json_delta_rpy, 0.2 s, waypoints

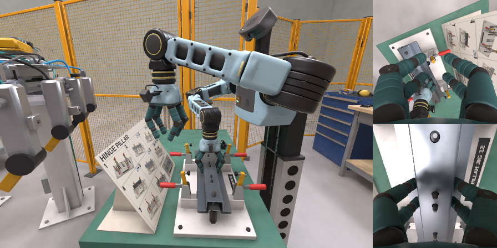R 319 154 103, 0 1 -100, -99 17 0, 45, tips 18 -30 130, 19 31 131, -19 31 131, -19 -30 131. L 485 323 327, 0 -1 -100, 86 -52 0, 26, tips 19 22 131, 19 -21 131, -19 -21 131, -19 21 131. Base. Camera 479 774 487, -10 -95 -29, -99 12 -2

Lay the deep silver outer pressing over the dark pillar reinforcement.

{"right": {"position": {"x": -0.4, "y": -0.6, "z": -4.2}, "rotation": {"roll": 0.0, "pitch": 0.0, "yaw": 0.3}, "grip": 0.27, "thumb": {"thumb_x": -0.2, "thumb_y": 31.1, "thumb_z": -12.0}, "index": {"index_x": 0.0, "index_y": -48.0, "index_z": -25.3}, "middle": {"middle_x": 0.0, "middle_y": -47.9, "middle_z": -26.0}, "ring": {"ring_x": 0.0, "ring_y": 47.0, "ring_z": -26.0}}, "left": {"position": {"x": -0.5, "y": -0.4, "z": 0.4}, "rotation": {"roll": 0.1, "pitch": 0.0, "yaw": 0.0}, "thumb": {"thumb_x": 0.0, "thumb_y": 0.2, "thumb_z": 0.0}, "index": {"index_x": 0.0, "index_y": -0.2, "index_z": 0.1}, "middle": {"middle_x": 0.0, "middle_y": -0.3, "middle_z": 0.1}, "ring": {"ring_x": 0.0, "ring_y": 0.0, "ring_z": 0.2}}, "base": {"forward": -0.2, "left": 0.0, "turn_left": 0.0}}
